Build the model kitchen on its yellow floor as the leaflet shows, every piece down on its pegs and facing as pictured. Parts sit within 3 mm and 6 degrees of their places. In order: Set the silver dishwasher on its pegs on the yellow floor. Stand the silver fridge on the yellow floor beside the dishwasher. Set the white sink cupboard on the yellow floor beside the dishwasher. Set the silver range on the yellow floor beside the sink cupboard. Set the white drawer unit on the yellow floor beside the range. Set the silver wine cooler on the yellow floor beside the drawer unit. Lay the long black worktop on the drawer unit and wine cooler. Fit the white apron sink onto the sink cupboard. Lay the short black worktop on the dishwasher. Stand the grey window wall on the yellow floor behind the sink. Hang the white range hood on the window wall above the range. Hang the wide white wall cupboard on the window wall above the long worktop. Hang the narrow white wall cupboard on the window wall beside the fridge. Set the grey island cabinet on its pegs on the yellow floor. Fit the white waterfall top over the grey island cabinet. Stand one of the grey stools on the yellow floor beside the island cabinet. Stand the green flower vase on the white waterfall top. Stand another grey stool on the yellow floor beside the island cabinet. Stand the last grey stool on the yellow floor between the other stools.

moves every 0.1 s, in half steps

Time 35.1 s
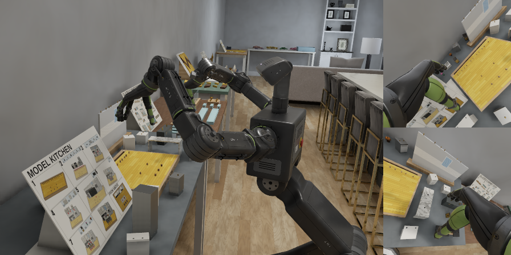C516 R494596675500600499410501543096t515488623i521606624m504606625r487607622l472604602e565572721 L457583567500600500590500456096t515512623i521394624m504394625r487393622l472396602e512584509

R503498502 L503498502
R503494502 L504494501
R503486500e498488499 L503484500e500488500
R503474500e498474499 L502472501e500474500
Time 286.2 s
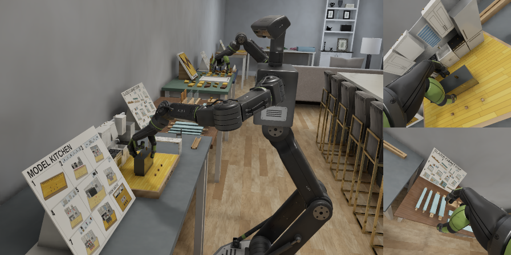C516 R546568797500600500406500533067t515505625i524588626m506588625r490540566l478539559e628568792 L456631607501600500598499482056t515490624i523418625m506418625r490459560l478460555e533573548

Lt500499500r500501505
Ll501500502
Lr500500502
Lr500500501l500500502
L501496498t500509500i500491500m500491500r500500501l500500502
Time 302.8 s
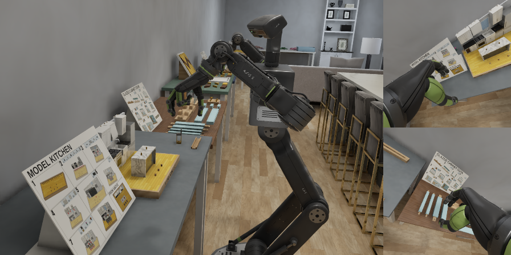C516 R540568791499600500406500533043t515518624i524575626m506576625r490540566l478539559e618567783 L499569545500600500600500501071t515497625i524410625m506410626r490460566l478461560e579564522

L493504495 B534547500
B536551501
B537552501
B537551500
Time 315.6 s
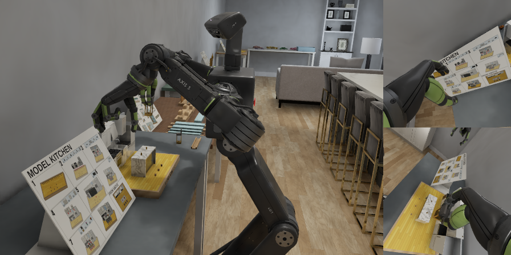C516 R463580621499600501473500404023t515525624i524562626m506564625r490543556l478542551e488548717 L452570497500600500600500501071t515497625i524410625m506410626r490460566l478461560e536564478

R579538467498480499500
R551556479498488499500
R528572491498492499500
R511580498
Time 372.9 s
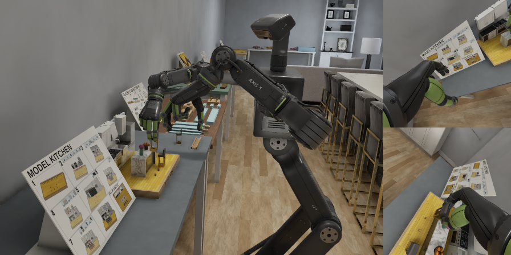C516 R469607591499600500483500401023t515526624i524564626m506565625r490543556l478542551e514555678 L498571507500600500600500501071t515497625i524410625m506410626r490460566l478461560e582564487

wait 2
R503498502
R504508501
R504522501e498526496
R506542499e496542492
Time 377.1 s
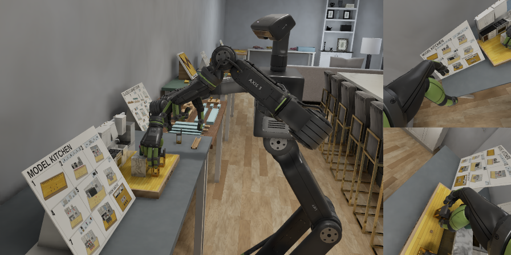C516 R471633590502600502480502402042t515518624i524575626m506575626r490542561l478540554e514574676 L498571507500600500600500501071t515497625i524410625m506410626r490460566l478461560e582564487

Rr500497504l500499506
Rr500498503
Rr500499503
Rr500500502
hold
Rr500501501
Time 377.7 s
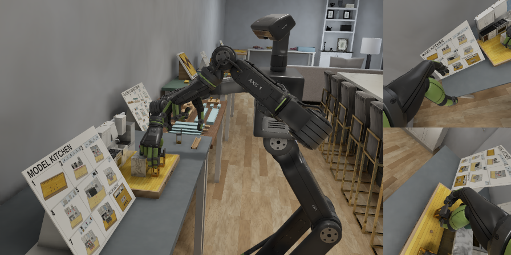C516 R471633590502600502480502402041t515519624i524575626m506575626r490540565l478539559e514574676 L498571507500600500600500501071t515497625i524410625m506410626r490460566l478461560e582564487

hold
R502494501
R502490501
R502484501
R503476502
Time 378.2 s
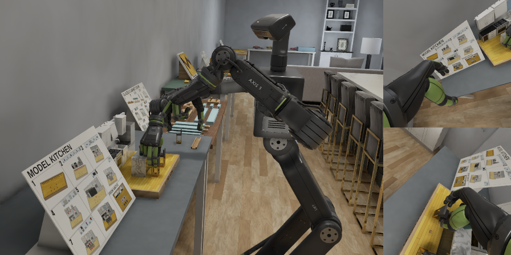C516 R471632590502600502480502402041t515519624i524575626m506575626r490540566l478539559e514573676 L498571507500600500600500501071t515497625i524410625m506410626r490460566l478461560e582564487

R503468502
R503466502
R502474501
R502482501
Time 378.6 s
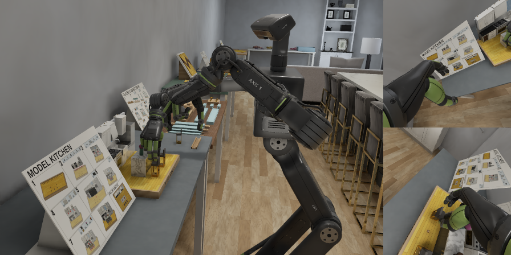C516 R471626590502600502480502402041t515519624i524575626m506575626r490540566l478539559e514570677 L498571507500600500600500501071t515497625i524410625m506410626r490460566l478461560e582564487

R503488502
hold
hold
hold
R502488504500502500500t500505500i500494500m500495500
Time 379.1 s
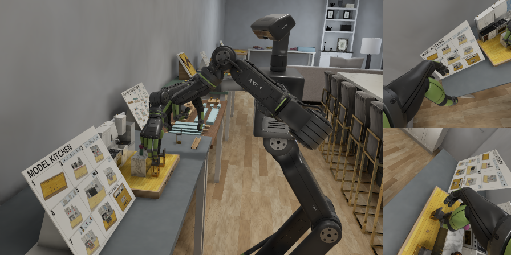C516 R471625590502600502480502402041t515519624i524575626m506575626r490540566l478539559e514570677 L498571507500600500600500501071t515497625i524410625m506410626r490460566l478461560e582564487

R504478508
R508472527500508500500i500494500m500494500e499472526
R511474551500516500500t500504500i500494500m500494500e504470554
R517480580497524500500t500504500m500495500e513474587
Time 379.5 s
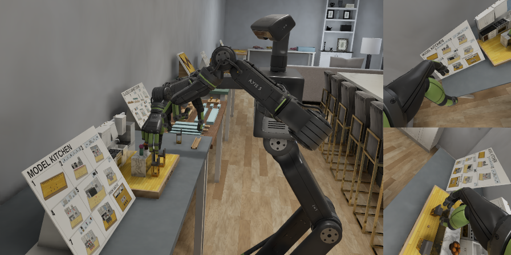C516 R472621594502600502476502403030t515524624i524569626m506569626r490540566l478539559e514565685 L498571507500600500600500501071t515497625i524410625m506410626r490460566l478461560e582564487

R521488603497530500500e524474605
R525496618497534500500i500498499m500498499e534478612
R527500622497536500500t500506499i500496499m500496499r500500499l501500499e545476610
R526502623497538500500t500502500i500499500m500499500r500500501l501500500
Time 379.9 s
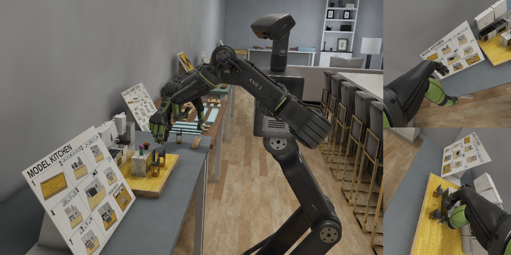C516 R476619621501600499450500413021t516528624i524564625m506564625r490541566l479539559e522559710 L498570507500600500600500501071t515497625i524410625m506410626r490460566l478461560e582564487

R526504620497538500500t500505499i500498500m500498500r500500499l500500499
R526502620499538502500t499499500i500502500m500502500r500500501l500500501
R525504625500538500500i500502500
R525504622500536500500e578500574
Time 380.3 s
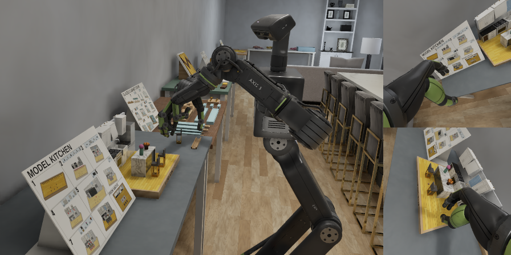C516 R481620644499600498430498429018t515531624i524563625m506564625r490540566l479539559e538559731 L498571507500600500600500501071t515497625i524410625m506410626r490460566l478461560e582564487

R525504622499536502500e586498569
R523502621499536502500
R525504622499538502500
R525504622499538502500
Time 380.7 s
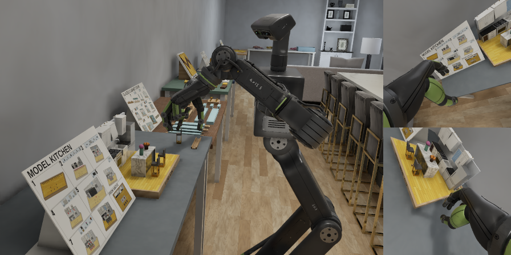C516 R486621674496600497411496455020t515529624i524565625m506565625r490540566l479539560e558560745 L498571507500600500600500501071t515497625i524410625m506410626r490460566l478461560e582564487

R524504624500538503500
R524502624500538503500
R524504619502536501500
R522510605502532501500
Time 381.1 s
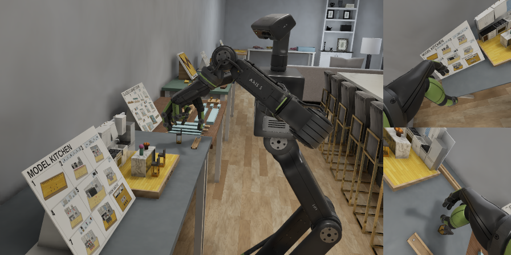C516 R490622698494600498402494479020t515529624i524565625m506565625r490540566l479539560e578562752 L498570507500600500600500501071t515497625i524410625m506410626r490460566l478461560e582564487

R516516589499528502500
R510520563499520502500
R507520539502512501500
R503514519
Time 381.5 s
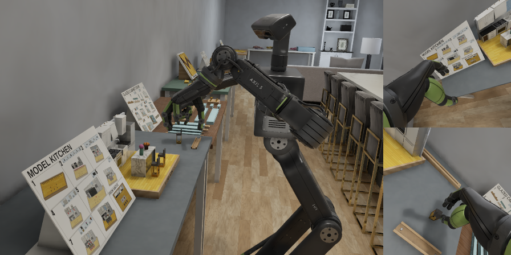C516 R493626716493600499400493498020t515529624i524565625m506565625r490540566l479539560e587564753 L498570507500600500600500501071t515497625i524410625m506410626r490460566l478461560e582564487

R501508506
hold
R501500498
hold
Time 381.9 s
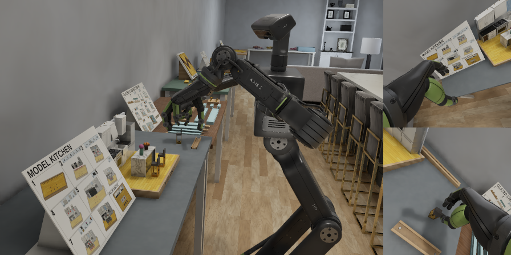C516 R493628717493600500400493498020t515529624i524565625m506565625r490540566l479539560e587564753 L498570507500600500600500501071t515497625i524410625m506410626r490460566l478461560e582564487

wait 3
R500500500
R497500500
hold
hold
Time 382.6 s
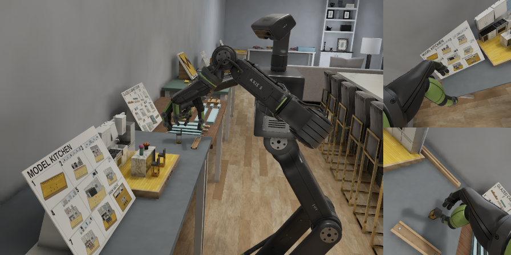C516 R493628717493600500400493498020t515529624i524565625m506565625r490540566l479539560e587564753 L498570507500600500600500501071t515497625i524410625m506410626r490460566l478461560e582564487

hold
R500506500t500504500i500496500m500496500
R498516499498502499500
R497528500i500495500m500496500e484496501
R496536502t500503500i500495500m500496500e485502497
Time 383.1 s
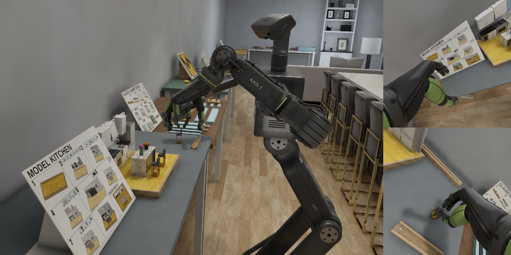C516 R493632716493600499400493499013t515533624i524561625m506561625r490540566l479539560e585564753 L498570507500600500600500501071t515497625i524410625m506410626r490460566l478461560e582564487

R496528502t500503500i500495500m500496500e487506498
R500522500i500495500m500496500
R500508500t500503500i500495500m500496500
Rt500503500i500495500m500496500
